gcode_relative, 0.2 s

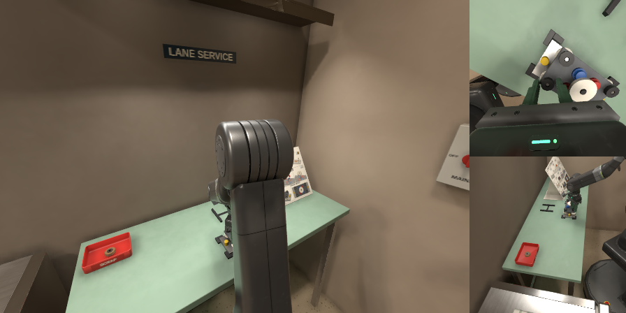R 454 183 60, 0 1 -100, 100 -6 0, 33. Base. Camera -80 28 606, 90 27 -35, 29 -96 0

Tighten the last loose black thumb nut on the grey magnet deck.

G91 G1 X0.0 Y0.0 Z0.0 A-0.1 B0.1 C25.7 S33.2
